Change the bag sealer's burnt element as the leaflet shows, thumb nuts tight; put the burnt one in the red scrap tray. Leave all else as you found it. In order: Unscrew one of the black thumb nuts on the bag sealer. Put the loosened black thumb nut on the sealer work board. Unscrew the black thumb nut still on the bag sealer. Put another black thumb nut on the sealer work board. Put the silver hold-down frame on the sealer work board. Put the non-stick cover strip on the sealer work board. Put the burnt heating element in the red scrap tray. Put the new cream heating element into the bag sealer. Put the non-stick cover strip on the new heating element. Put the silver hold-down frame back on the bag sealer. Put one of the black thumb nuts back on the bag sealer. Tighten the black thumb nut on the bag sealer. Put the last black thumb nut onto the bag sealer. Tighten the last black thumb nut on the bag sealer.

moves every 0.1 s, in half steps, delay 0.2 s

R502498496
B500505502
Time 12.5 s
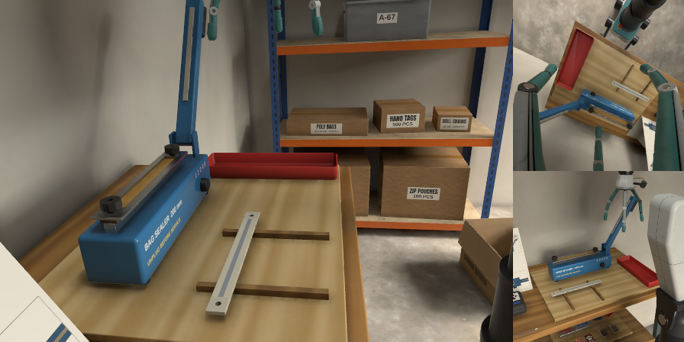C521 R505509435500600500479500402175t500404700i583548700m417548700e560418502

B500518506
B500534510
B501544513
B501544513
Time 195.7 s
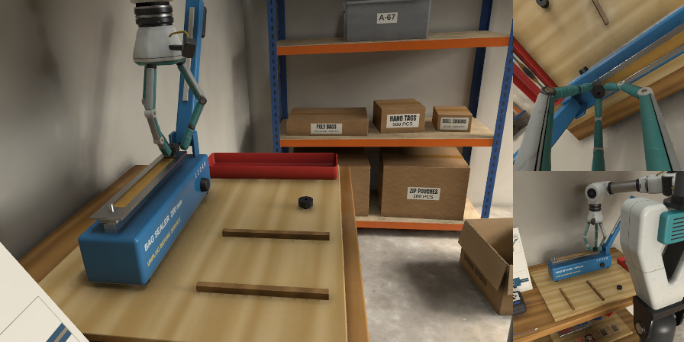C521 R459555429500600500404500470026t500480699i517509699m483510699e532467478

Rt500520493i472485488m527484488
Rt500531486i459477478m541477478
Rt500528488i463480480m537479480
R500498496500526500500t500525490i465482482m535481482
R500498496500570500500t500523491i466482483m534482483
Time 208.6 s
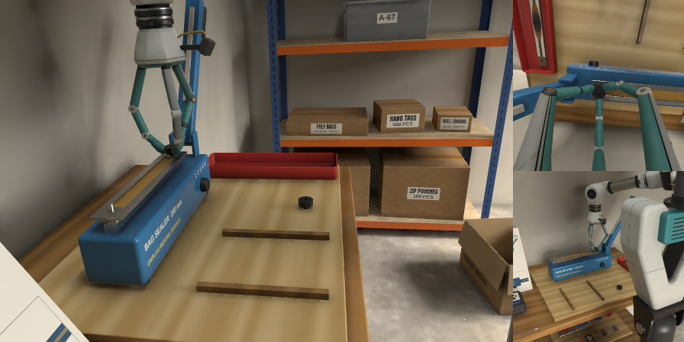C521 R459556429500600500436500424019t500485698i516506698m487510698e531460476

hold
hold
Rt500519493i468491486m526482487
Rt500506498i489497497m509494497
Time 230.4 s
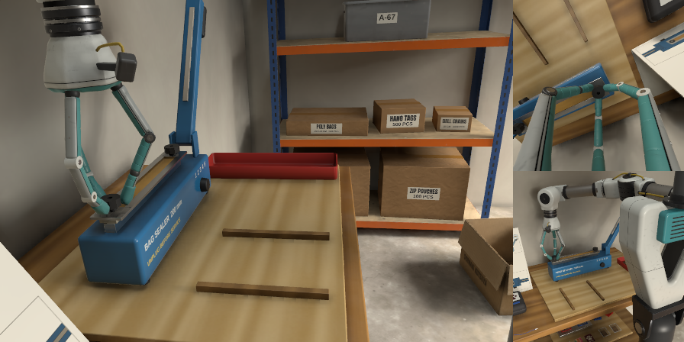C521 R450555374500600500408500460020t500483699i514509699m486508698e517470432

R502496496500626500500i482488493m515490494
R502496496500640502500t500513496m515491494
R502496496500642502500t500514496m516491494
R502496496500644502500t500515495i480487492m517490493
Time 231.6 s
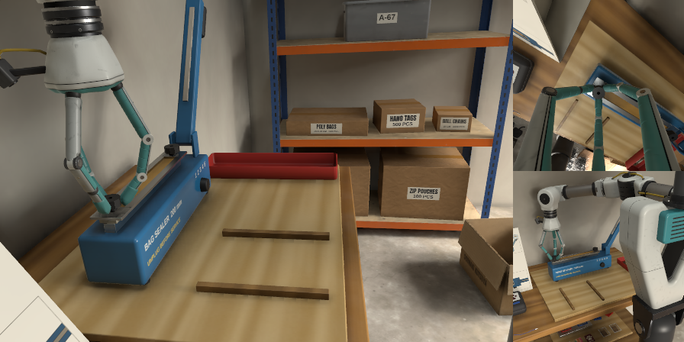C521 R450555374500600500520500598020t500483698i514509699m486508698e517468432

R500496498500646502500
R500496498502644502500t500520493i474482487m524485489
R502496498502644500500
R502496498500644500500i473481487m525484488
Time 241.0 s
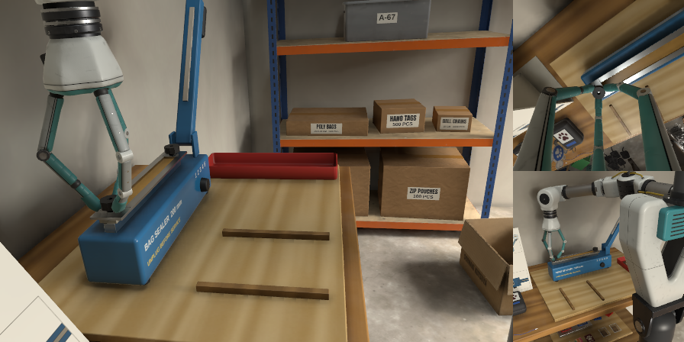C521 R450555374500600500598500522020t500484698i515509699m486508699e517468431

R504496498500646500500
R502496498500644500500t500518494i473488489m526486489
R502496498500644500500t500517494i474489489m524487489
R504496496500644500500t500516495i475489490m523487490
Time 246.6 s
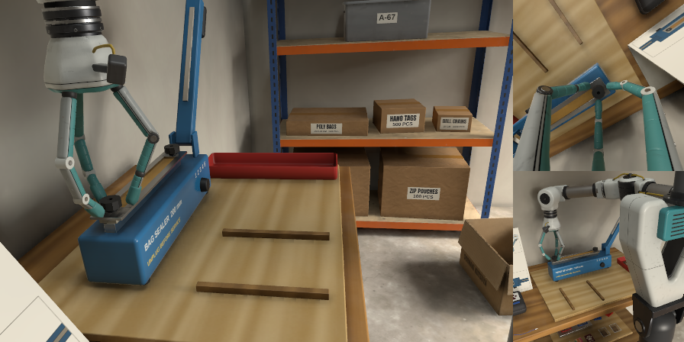C521 R450555374500600500406500467037t500475699i521513699m479512700e517470432

hold
hold
Rt500501501i499499501m503498500
Rt500504501i497498501m504497500
Ri496497500m504497500
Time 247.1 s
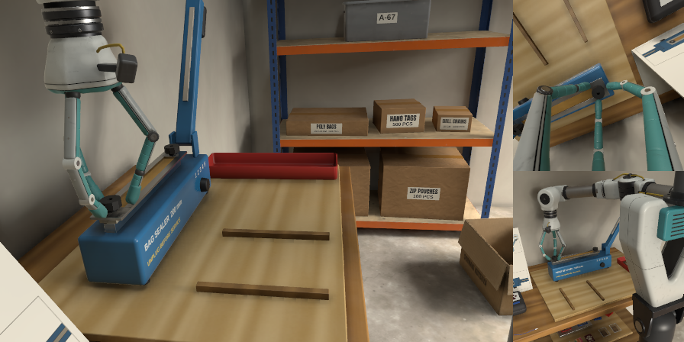C521 R450555374500600500409500459037t500475699i521513699m479512700e517470432

Rt500506500i495497500m504498500
Rt500507498i492495498m508496498
Rt500520493i476486490m524486490
R502496498502506500500t500514495i483490493m519489493
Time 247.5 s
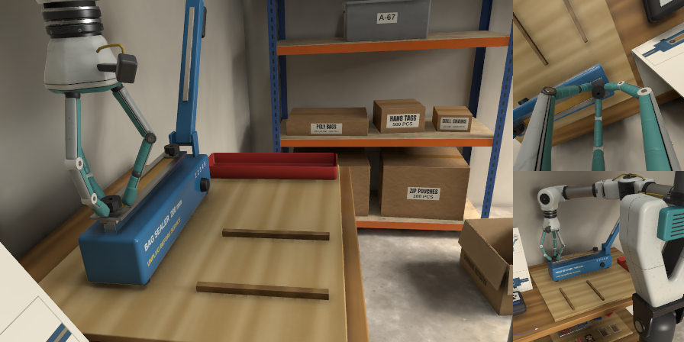C521 R450555374500600500409500460025t500481700i516509700m483509700e517470432

R502496498502546500500t500510497i487492495m515491494
R502496498500590500500i488493495e499492494
R502496498500626500500m513490495
R502496498500640500500i487494496
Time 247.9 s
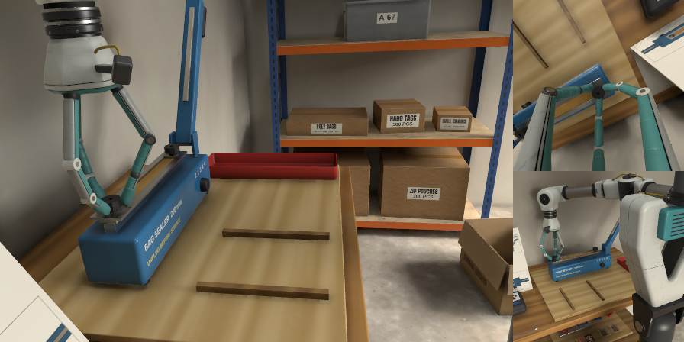C521 R450555374500600500402500480021t500483699i515507699m486510699e517470432

R502496498500644500500
R502496498500644502500t500511497i485494495m514488494
R502496498500644502500t500510497i486494495m513489495
R502496498500644500500t500511496i485494494m515488494
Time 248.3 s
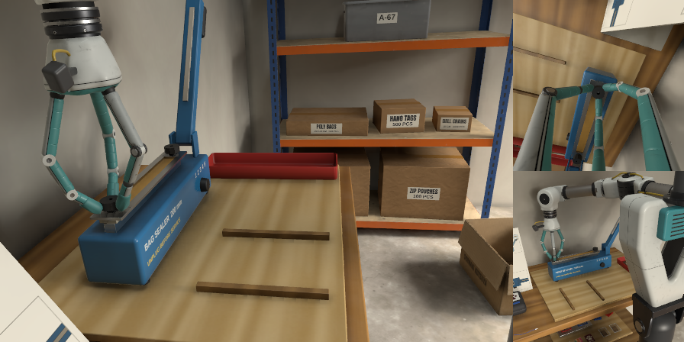C521 R450555374500600500413500549021t500483699i515508699m486509699e517469431

R502496498500644500500t500510497i487494495m513490495
R502496498500644500500t500509497i488495496m512490495
R504496498502644500500t500512496i485493494m516488493
R504496496500644500500t500511496m515488493
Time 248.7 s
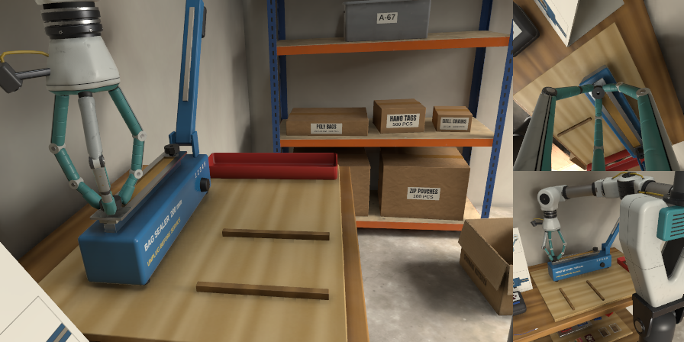C521 R450555374500600500478500598021t500483699i514508699m485509699e517469432

R502496496500644500500i486494495m514489494
R502496496500644502500t500513496i482492494m517487493
R502496496502644502500t500514495i481491492m519486491
R502496496502644500500t500514496i481491493m519486492
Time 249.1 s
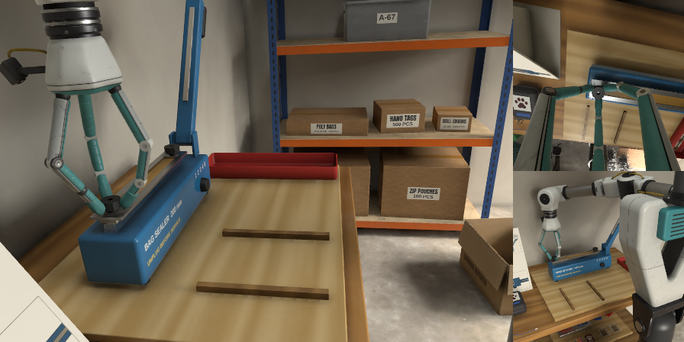C521 R450555374500600500566500575021t500483698i514508699m485509699e517468431

R502496496500644500500t500516495i479490491m521484490
R502496498500644500500t500518494i476488490m524482489
R502496498500644502500t500520493i474486488m526481487
R502496496500644502500t500519493i474487488e498494496
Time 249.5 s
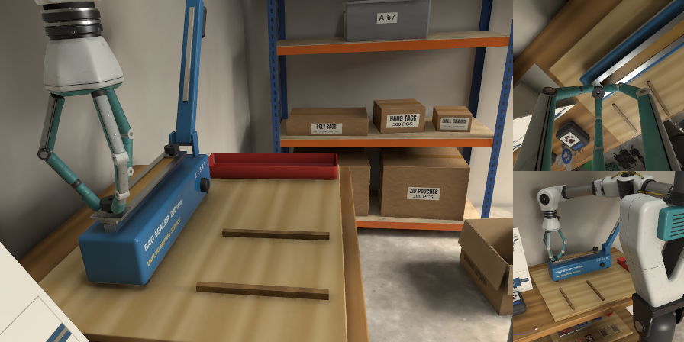C521 R450556374500600500599500511020t500483698i514508699m485509699e517468431

R502496496500644500500t500516495i478489491m522483490
R502496498500646500500t500518493i475488489m524482488
R500496498500646500500t500519493m525482488
R500496498502644500500
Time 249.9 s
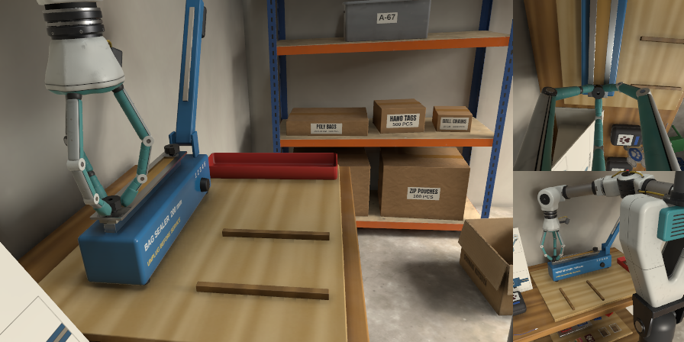C521 R450556374500600500575500434020t500483698i514508699m486509699e517467431

R502496498500644500500t500520493i473486488m527480487
R502496498500644500500t500521493i472486487m527480486
R502496498500644502500
R500496498502636500500t500520493i473486488
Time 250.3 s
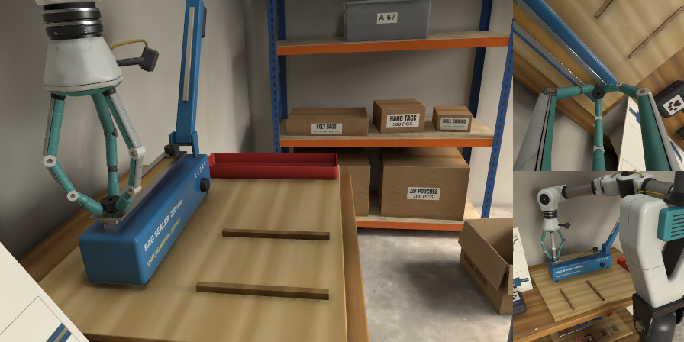C521 R450556374500600500501500400020t500483698i514508698m486509699e517466431

R502496498502598500500
R502496498500554500500i474487488m526480487
hold
Rt500513496i482492493m518485492
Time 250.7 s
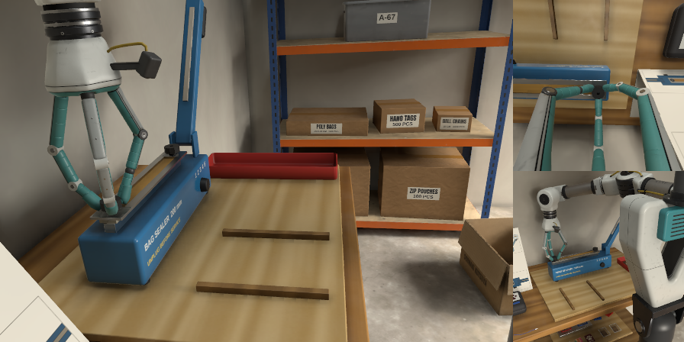C521 R450556374500600501435501424020t500483698i514508698m486509699e517465430

hold
Ri481491493
Rt500514496m519485491
hold
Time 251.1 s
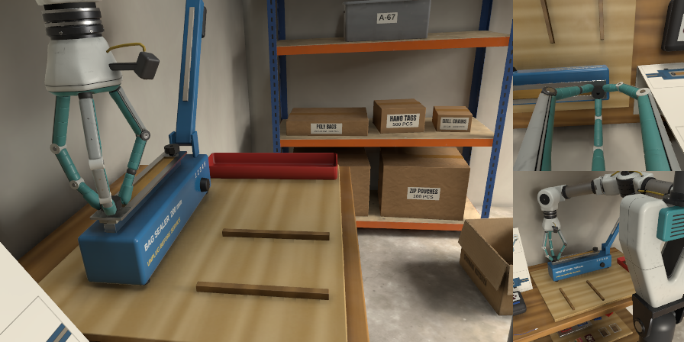C521 R450556373500600500432500426020t500483699i514508699m485508699e517465431

R502494500
Rt500513496i483492493m518485492
hold
Rt500514495i481491492m519485491
Rt500516495i478489491m522483490
Rt500519494i476488490m524482488
Rt500519493i475487489m525481487
Rt500510497i487494495m513490495
Rt500499500i500500501m500500501
Rt500499500i501500500m499500500
Rt500498500i501501500m499500500
Rt500498500i501501499m498500499
Rt500497500i501501499m498501499
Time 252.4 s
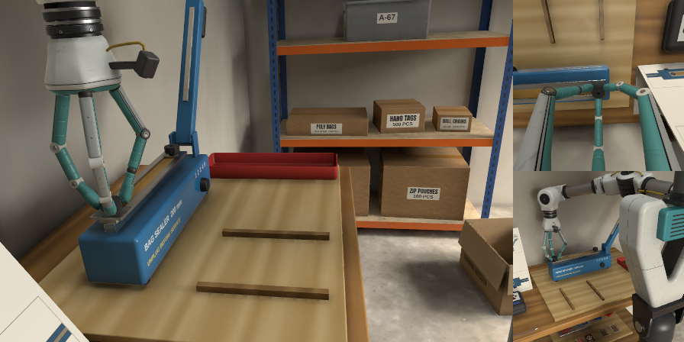C521 R450555374500600500432500426024t500481699i516509700m484509700e517465431

Rt500496501i505503500m495503500
Rt500496500
Rt500497500
hold
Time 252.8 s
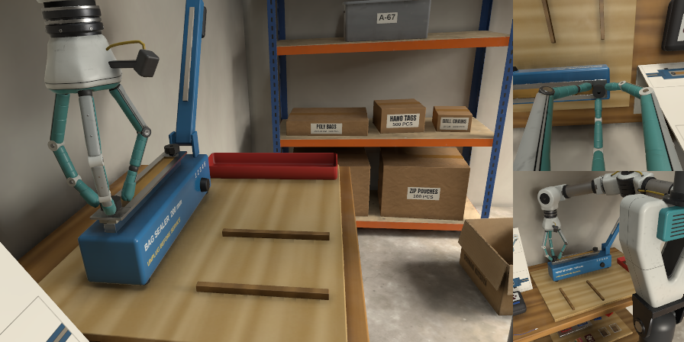C521 R450555374500600500432500427035t500476699i521512699m479512699e517465431

R504498498500474500500
R504498498500428500500
R502498498500384500500
R502498498502360500500e501502494
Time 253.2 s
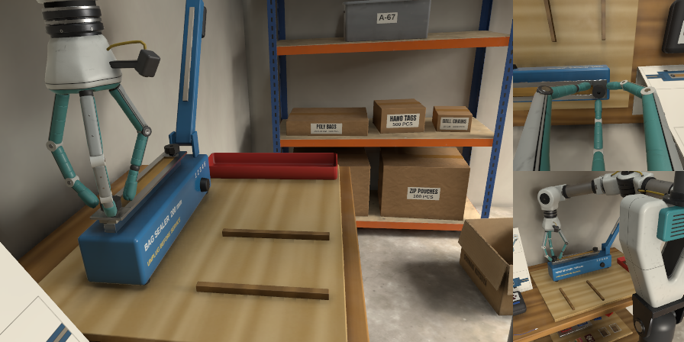C521 R450555374500600500443500418037t500475699i521513699m479512699e517465431

R502498498502352500500
R502498496500350500500
R502500496500350500500
R502498498500350500500
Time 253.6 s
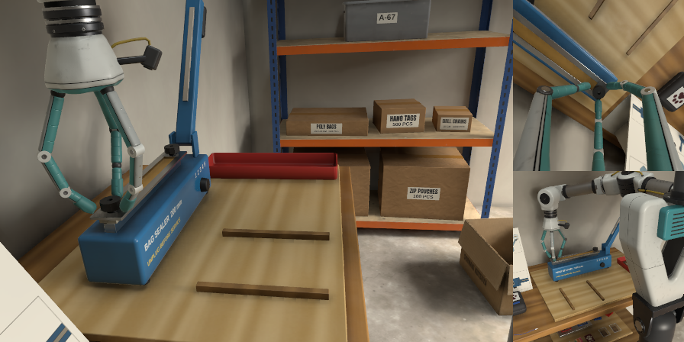C521 R450555374500600500512500401037t500475699i521513699m479512699e517465431

R502498498500350500500
R502498498500350500500
R502498498500350500500
R502498498500350500500
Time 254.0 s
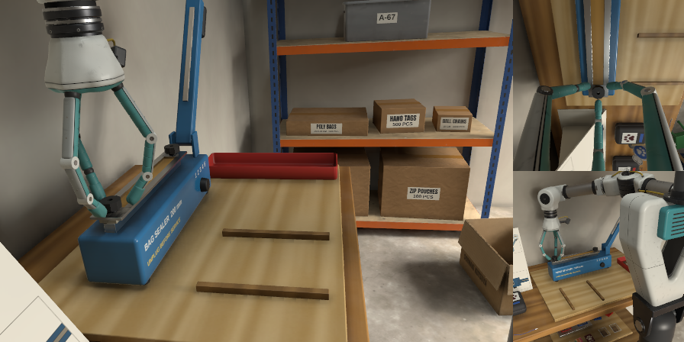C521 R450555374500600500589500455037t500475699i521513699m479512699e517466431

R502498498502350500500
R502498498500350500500
R502498496500350500500
R502498496500350500500
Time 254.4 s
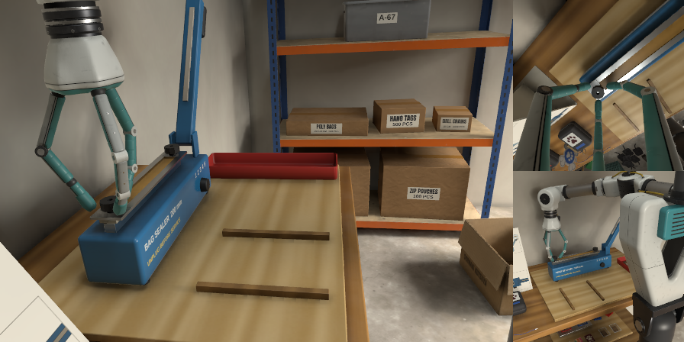C521 R450555374500600500596500529037t500475699i522513699m479512699e517467431

R502498498500350500500
R502498498500350500500
R502498498500350500500
R502498498500350500500
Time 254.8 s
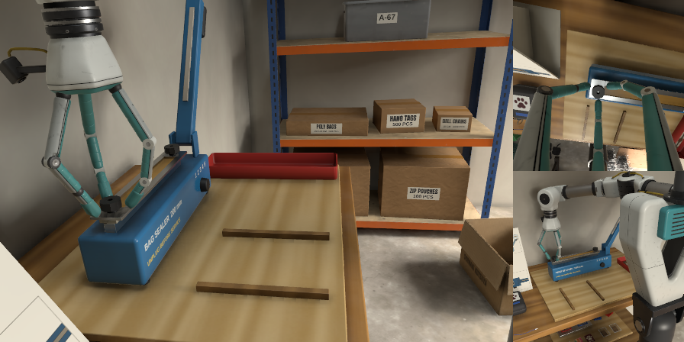C521 R450555374500600500539500592037t500475699i522513699m479512699e517468431

R502498498500348500500
R502498498500348500500
R502496498500376500500
R502496498500422500500
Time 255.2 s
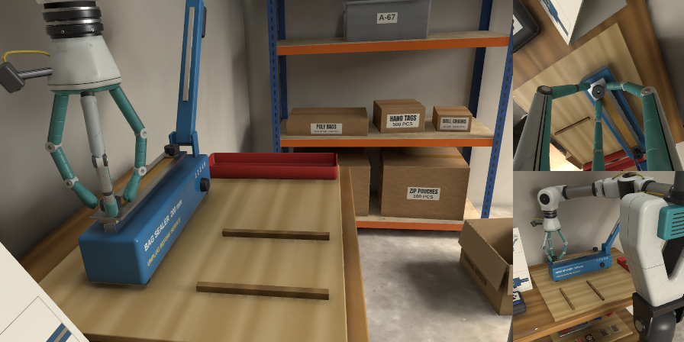C521 R450555374500600500454500589037t500475699i522513699m479512699e517469432

hold
hold
hold
hold
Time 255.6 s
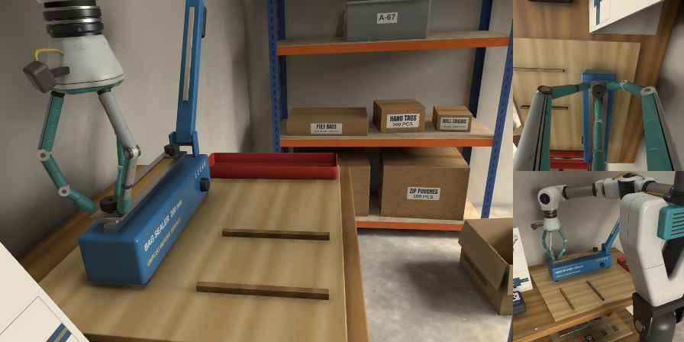C521 R450555374500600500420500560037t500475699i522513699m479512699e517469432

hold
hold
R502500496
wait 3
Rt500502500i498499500m502499500
Rt500504500i496498500m504498500
Ri496498500m504498500
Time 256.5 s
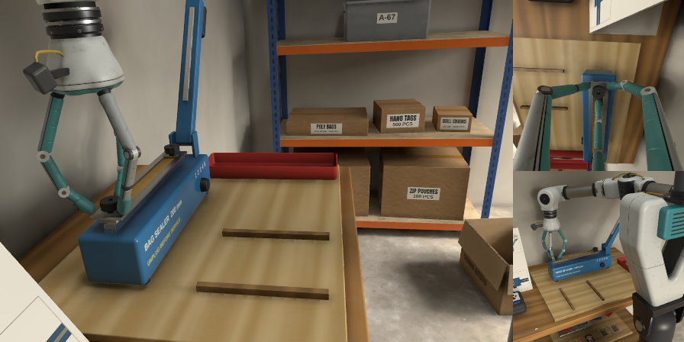C521 R450555374500600500420500560037t500475699i522513699m479512699e517469432

Rt500504500i496498500m504498500
Rt500504500i497498500
Rt500504499i494496498m507496498
Rt500518494i476486490m525486490
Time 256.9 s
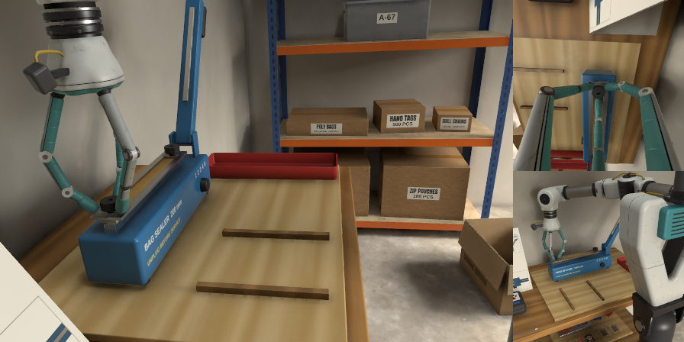C521 R450555374500600500420500560026t500480699i517510699m483509699e517469432

Rt500530487i462478480m538478480
R502496496500508500500t500529487i462478479m538479479
R502496498500544500500t500527489i464480481m537480481
R502496498500588500500t500525490
R502496498500620500500t500527488i461479479m538478479
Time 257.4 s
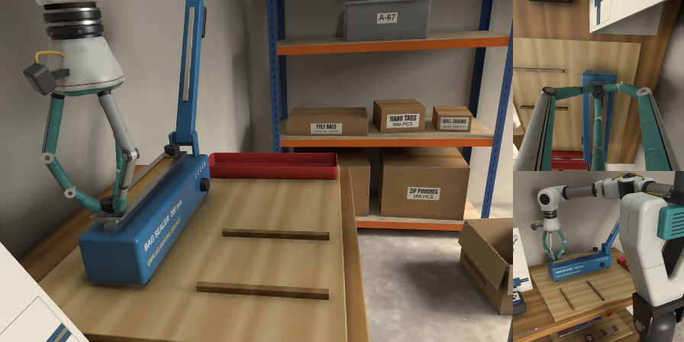C521 R450556374500600500420500560019t500485697i515508698m486507698e517469432

R502496498500632500500t500527489i461480480
R502496498500636500500
R502496498500638500500t500528488i459479478m539478478e499490494
R502496498502638500500
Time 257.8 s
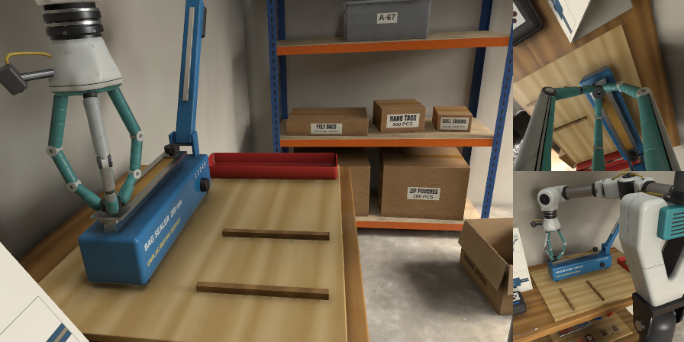C521 R450556374500600500467500594019t500485697i515508698m486508698e517469432

R502496498502638502500
R502496498500638502500
R502496498500636502500t500529488i458479478m540478478
R502496498500636500500
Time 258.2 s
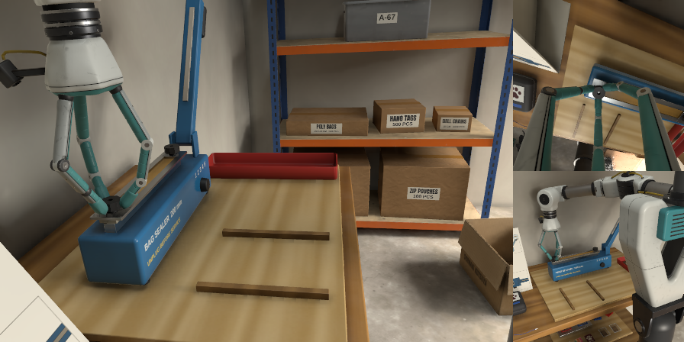C521 R450556374500600501544499590019t500485697i515508698m486508698e517468431

R502496498500636500500
R504496498500638500500
R504494498500638502500t500527489i459480479
R504494498500638500500
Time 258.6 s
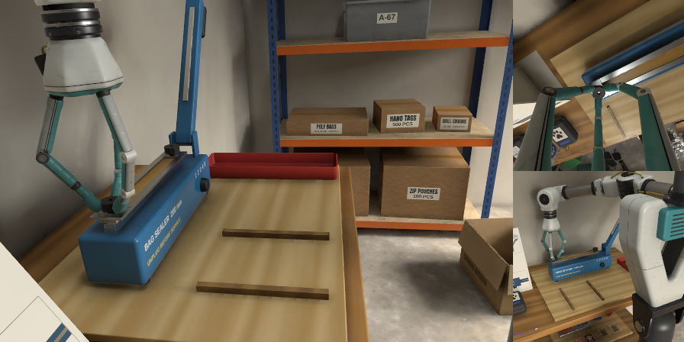C521 R450556374500600500598500521019t500485697i515508698m486508698e517467431

R504494498500634500500m539479479
R504496498500616500500
R504496498502596500500
R504496496502580500500i458483479m538477479
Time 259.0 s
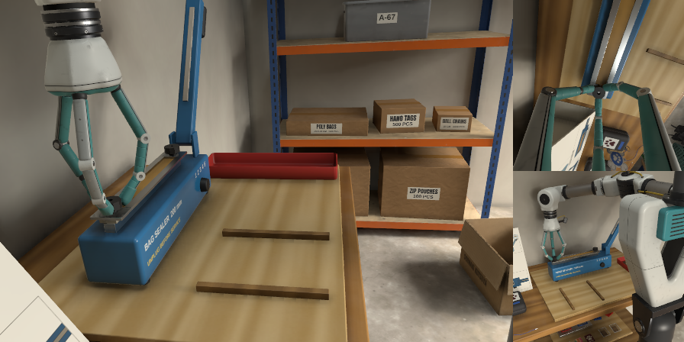C521 R450556374500600500589500454019t500485697i515508698m486508698e517466431

R504494496500574500500
R504494496500572502500t500526489i458485479m536475479
R504494496500572502500
R504494496500572500500i457486479
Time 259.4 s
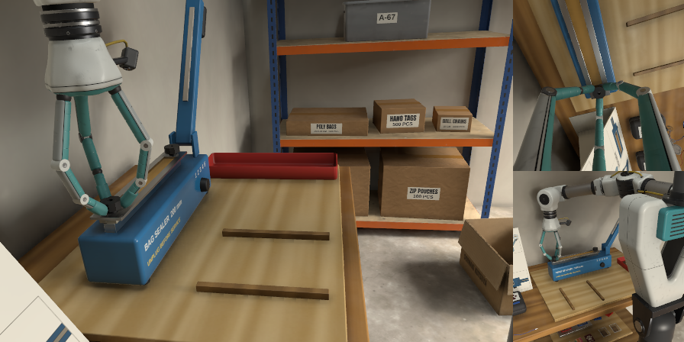C521 R450556374500600500554500416019t500485697i516506698m488510698e517466431

R504494496500568500500t500527489i455486477m536474478
R504494496500550500500t500528489i453486477m536472478
Ri453488477
hold
